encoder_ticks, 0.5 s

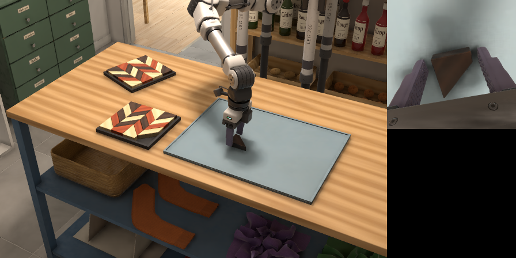R joints 20 104 -112 79 -74 75 146, 812 156 34, 0 -8 -100, -100 1 0, 64. Torso joints 626. Base. Camera 2057 756 1009, -71 -43 -56, -51 86 -2
2271,3227,775,2952,1202,2907,3704,64,626,0,0,2048

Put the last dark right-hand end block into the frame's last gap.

2271,3226,776,2953,1202,2907,3699,38,626,0,0,2048
